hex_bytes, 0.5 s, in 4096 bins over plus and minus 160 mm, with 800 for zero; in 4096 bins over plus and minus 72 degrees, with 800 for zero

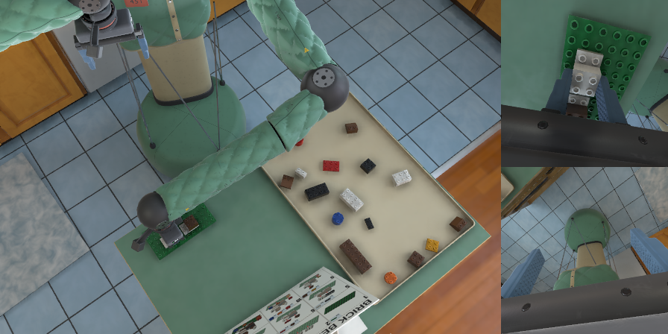R -318 886 659, 0 100 0, -97 0 -22, 110. L -256 1303 370, 0 100 0, -59 0 81, 31. Camera 1335, -3 91 40, 100 3 0

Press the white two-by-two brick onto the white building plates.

8007FF8008008008000007F88027E58008008009C2
